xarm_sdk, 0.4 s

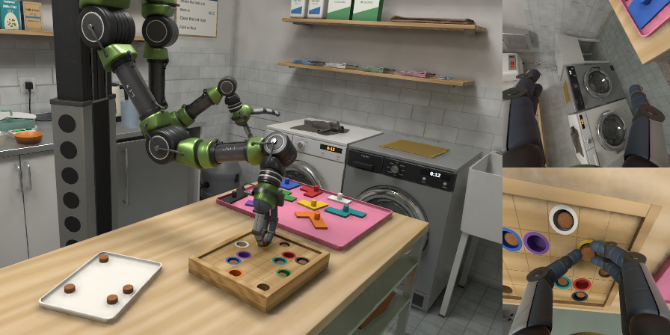R 600 -437 51, 0 0 -100, 27 96 0, 11, tips 0 -14 144, 12 14 146, -12 13 146. L 519 271 194, 88 16 -44, -44 -8 -90, 126, tips 0 75 145, 12 -74 147, -12 -74 147. Base. Camera 684 -1443 548, -12 95 -29, 99 15 7
right.set_servo_cartesian([600.1, -437.3, 51.2, -180.0, 0.1, 164.2])
right.set_gripper_position(74)
right.move_thumb(0.0, -14.2, 144.4)
right.move_index(11.5, 14.3, 145.9)
right.move_middle(-11.5, 13.4, 146.1)
left.set_servo_cartesian([518.8, 271.4, 193.8, -116.3, 0.0, -79.8])
left.set_gripper_position(850)
left.move_thumb(0.0, 75.2, 145.4)
left.move_index(11.5, -74.1, 146.5)
left.move_middle(-11.5, -74.1, 146.5)
base.move(0.0, 0.0, 0.0)

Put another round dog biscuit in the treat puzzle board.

right.set_servo_cartesian([601.1, -437.6, 51.2, -180.0, 0.1, 164.1])
right.set_gripper_position(119)
right.move_thumb(0.0, -18.1, 144.5)
right.move_index(11.5, 18.2, 145.8)
right.move_middle(-11.5, 17.4, 146.3)
left.set_servo_cartesian([519.0, 271.5, 193.6, -116.3, 0.0, -79.8])
